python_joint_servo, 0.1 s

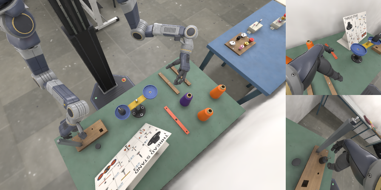R joints 65 17 -75 93 -19 -110 104, 381 -339 134, -1 1 -100, -18 -98 0, 46, tips 15 16 125, 24 78 125, 6 77 125, -10 40 66, -21 39 60. L joints 53 21 -21 81 58 -93 -28, 454 274 203, -16 -59 -79, -96 27 0, 96, tips 15 11 124, 24 -103 125, 6 -104 125, -10 -40 66, -22 -39 60. Torso joints 691. Base. Camera 699 -112 900, -33 23 -92, 61 79 -1
right.servo_j([1.126, 0.303, -1.313, 1.630, -0.329, -1.916, 1.809])
right.gripper.move(0.046)
right.move_thumb(0.015, 0.016, 0.125)
right.move_index(0.024, 0.078, 0.125)
right.move_middle(0.006, 0.077, 0.125)
right.move_ring(-0.010, 0.040, 0.066)
right.move_little(-0.021, 0.039, 0.060)
left.servo_j([0.920, 0.367, -0.367, 1.409, 1.019, -1.629, -0.481])
left.gripper.move(0.096)
left.move_thumb(0.015, 0.011, 0.124)
left.move_index(0.024, -0.103, 0.125)
left.move_middle(0.006, -0.104, 0.125)
left.move_ring(-0.010, -0.040, 0.066)
left.move_little(-0.022, -0.039, 0.060)
torso.move(0.691)
base.move(0.000, 0.000, 0.000)

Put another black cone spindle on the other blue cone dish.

right.servo_j([1.129, 0.298, -1.315, 1.621, -0.333, -1.904, 1.812])
right.move_thumb(0.015, 0.017, 0.125)
right.move_little(-0.021, 0.039, 0.059)
left.servo_j([0.919, 0.368, -0.367, 1.407, 1.019, -1.628, -0.480])
left.move_thumb(0.015, 0.010, 0.124)
left.move_index(0.024, -0.105, 0.125)
left.move_middle(0.006, -0.105, 0.125)
left.move_little(-0.021, -0.039, 0.060)
